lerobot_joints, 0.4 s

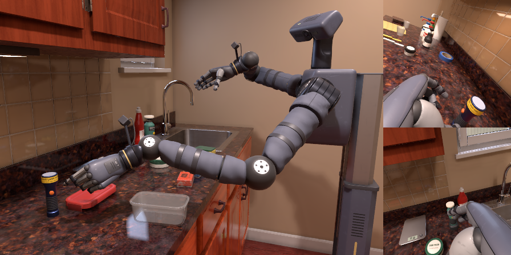R joints 104 31 -77 127 -129 91 -44, 503 -2 1266, 43 60 -68, 86 -49 11, 96, tips 15 -12 123, 21 106 124, 4 106 125, -13 107 122, -28 104 102. L joints 34 43 -9 71 -1 -48 117, 704 600 1035, 88 -1 -48, -1 -100 -1, 33, tips 15 -14 125, 15 -80 125, 7 -43 74, -10 -40 66, -21 -39 60. Torso joints 747. Camera 151 1235 1329, 31 -93 -19, -95 -32 0
{"right_j1.pos": 103.9, "right_j2.pos": 31.5, "right_j3.pos": -76.6, "right_j4.pos": 126.8, "right_j5.pos": -129.1, "right_j6.pos": 91.4, "right_j7.pos": -43.7, "right_grip.pos": 100, "right_thumb_x.pos": 14.9, "right_thumb_y.pos": -12.0, "right_thumb_z.pos": 123.1, "right_index_x.pos": 21.1, "right_index_y.pos": 105.6, "right_index_z.pos": 124.2, "right_middle_x.pos": 3.9, "right_middle_y.pos": 106.3, "right_middle_z.pos": 125.3, "right_ring_x.pos": -12.6, "right_ring_y.pos": 106.7, "right_ring_z.pos": 121.6, "right_little_x.pos": -28.2, "right_little_y.pos": 104.3, "right_little_z.pos": 102.2, "left_j1.pos": 34.0, "left_j2.pos": 42.6, "left_j3.pos": -8.8, "left_j4.pos": 70.6, "left_j5.pos": -1.3, "left_j6.pos": -48.3, "left_j7.pos": 116.7, "left_grip.pos": 35, "left_thumb_x.pos": 14.6, "left_thumb_y.pos": -13.5, "left_thumb_z.pos": 124.6, "left_index_x.pos": 14.7, "left_index_y.pos": -80.3, "left_index_z.pos": 125.0, "left_middle_x.pos": 6.5, "left_middle_y.pos": -43.4, "left_middle_z.pos": 74.1, "left_ring_x.pos": -9.9, "left_ring_y.pos": -40.0, "left_ring_z.pos": 66.0, "left_little_x.pos": -21.3, "left_little_y.pos": -39.1, "left_little_z.pos": 59.8, "t1.pos": 746.9}

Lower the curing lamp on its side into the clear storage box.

{"right_j1.pos": 103.9, "right_j2.pos": 31.5, "right_j3.pos": -76.6, "right_j4.pos": 126.8, "right_j5.pos": -129.1, "right_j6.pos": 91.4, "right_j7.pos": -43.7, "right_grip.pos": 100, "right_thumb_x.pos": 14.9, "right_thumb_y.pos": -12.0, "right_thumb_z.pos": 123.1, "right_index_x.pos": 21.1, "right_index_y.pos": 105.6, "right_index_z.pos": 124.2, "right_middle_x.pos": 3.9, "right_middle_y.pos": 106.3, "right_middle_z.pos": 125.3, "right_ring_x.pos": -12.6, "right_ring_y.pos": 106.7, "right_ring_z.pos": 121.6, "right_little_x.pos": -28.2, "right_little_y.pos": 104.3, "right_little_z.pos": 102.2, "left_j1.pos": 36.3, "left_j2.pos": 39.1, "left_j3.pos": -9.3, "left_j4.pos": 63.0, "left_j5.pos": -5.5, "left_j6.pos": -43.2, "left_j7.pos": 118.4, "left_grip.pos": 35, "left_thumb_x.pos": 14.4, "left_thumb_y.pos": -12.9, "left_thumb_z.pos": 124.1, "left_index_x.pos": 14.7, "left_index_y.pos": -80.5, "left_index_z.pos": 125.0, "left_middle_x.pos": 6.5, "left_middle_y.pos": -43.4, "left_middle_z.pos": 74.2, "left_ring_x.pos": -9.2, "left_ring_y.pos": -40.0, "left_ring_z.pos": 65.9, "left_little_x.pos": -21.1, "left_little_y.pos": -39.1, "left_little_z.pos": 59.9, "t1.pos": 747.0}
